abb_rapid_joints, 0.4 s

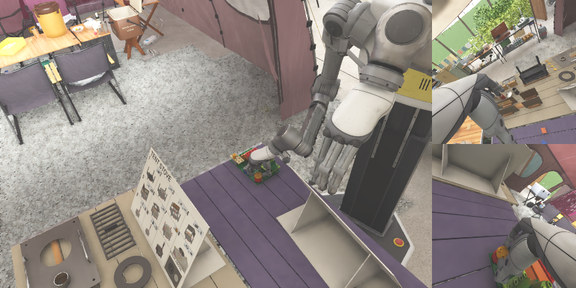R joints -23 13 -19 109 -31 -72 80, 351 -355 39, 3 2 -100, 56 -83 0, 16, tips 16 28 122, 18 73 123, 7 48 70, -11 45 62. L joints 91 44 -59 110 66 -97 80, 659 46 623, 0 0 -100, -100 0 0, 104, tips 9 10 133, 25 -112 135, 7 -113 135, -11 -113 131. Torso joints 841. Base. Camera 1090 191 1057, -51 -54 -67, -68 73 -7
T_ROB_R: MoveAbsJ [-23.4,13.3,-19.1,109.2,-30.8,-71.8,80.1], vmax, fine, tool0;
T_ROB_R: g_MoveTo 15.8;
T_ROB_R: Set_thumb [16.0,28.3,122.1];
T_ROB_R: Set_index [17.9,72.7,123.1];
T_ROB_R: Set_middle [6.7,47.9,69.8];
T_ROB_R: Set_ring [-10.9,45.2,62.1];
T_ROB_L: MoveAbsJ [91.2,44.4,-59.4,109.5,66.5,-97.1,80.0], vmax, fine, tool0;
T_ROB_L: g_MoveTo 103.7;
T_ROB_L: Set_thumb [8.8,9.9,133.1];
T_ROB_L: Set_index [24.9,-112.4,134.9];
T_ROB_L: Set_middle [6.5,-112.6,135.3];
T_ROB_L: Set_ring [-11.3,-113.2,131.3];
Set_torso [840.6];
Set_base [0.0,0.0,0.0];

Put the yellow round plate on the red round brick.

T_ROB_R: MoveAbsJ [-23.5,12.8,-19.4,109.3,-31.3,-72.0,80.2], vmax, fine, tool0;
T_ROB_R: g_MoveTo 0.8;
T_ROB_R: Set_thumb [17.0,33.2,121.2];
T_ROB_R: Set_index [18.1,69.5,122.8];
T_ROB_R: Set_middle [6.7,47.9,69.7];
T_ROB_R: Set_ring [-10.9,45.9,62.2];
Set_base [-0.1,0.0,0.0];
